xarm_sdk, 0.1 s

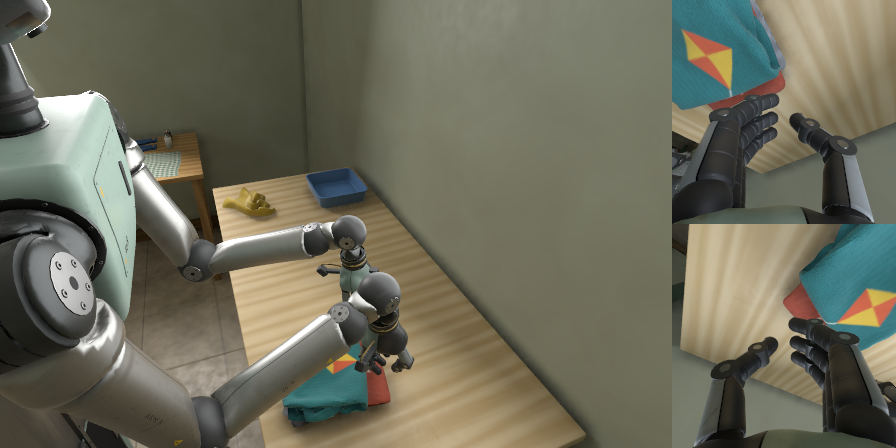R 553 -129 175, 18 3 -98, -62 78 -9, 13, tips 0 -16 145, 23 14 146, 0 14 146, -23 15 146. L 568 46 175, 17 -3 -98, 61 78 8, 12, tips 0 16 144, 23 -15 147, 0 -14 146, -23 -14 147. Base. Camera 268 -572 897, 28 77 -57, 94 -34 0
right.set_servo_cartesian([553.2, -128.7, 175.4, -174.7, 9.2, -140.8])
right.set_gripper_position(86)
right.move_thumb(0.0, -16.1, 144.7)
right.move_index(23.0, 14.3, 146.3)
right.move_middle(0.0, 14.3, 146.3)
right.move_ring(-23.0, 14.5, 146.4)
left.set_servo_cartesian([568.4, 46.0, 174.9, 175.2, 8.9, 141.2])
left.set_gripper_position(83)
left.move_thumb(0.0, 15.6, 144.5)
left.move_index(23.0, -14.7, 146.8)
left.move_middle(0.0, -14.5, 146.4)
left.move_ring(-23.0, -14.4, 146.5)
base.move(0.0, 0.0, 0.0)

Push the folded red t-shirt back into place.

right.set_servo_cartesian([573.6, -126.9, 167.4, -176.7, 9.9, -149.6])
right.set_gripper_position(91)
right.move_thumb(0.0, -16.9, 144.6)
right.move_index(23.0, 14.2, 146.4)
right.move_middle(0.0, 15.3, 146.3)
right.move_ring(-23.0, 14.4, 146.4)
left.set_servo_cartesian([589.8, 39.2, 167.9, 176.6, 9.3, 149.9])
left.set_gripper_position(89)
left.move_thumb(0.0, 16.0, 144.6)
left.move_index(23.0, -15.0, 146.9)
left.move_middle(0.0, -15.0, 146.7)
left.move_ring(-23.0, -14.4, 146.9)
base.move(0.0, -0.1, 0.0)
